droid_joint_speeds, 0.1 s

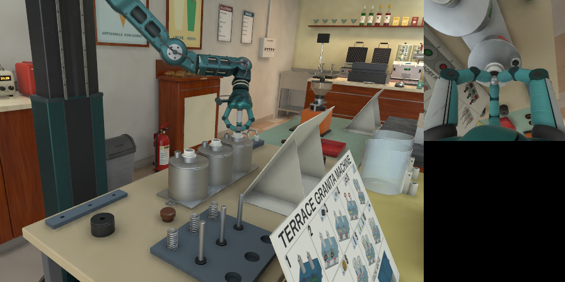R joints -47 38 49 -38 -99 -74, 456 304 950, 0 0 -100, -49 87 0, 14, tips 0 -15 136, 13 8 136, -13 8 136. Torso joints 839. Base. Camera 949 -687 1246, -50 82 -29, 84 53 5

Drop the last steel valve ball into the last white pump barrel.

[0.00, -0.02, 0.11, -0.01, -0.08, -0.06, 0.89, 0.000, -0.014, 0.003, 0.008, 0.015, 0.003, -0.015, 0.003, 0.002, 0.000, 0.000, 0.000, 0.00]
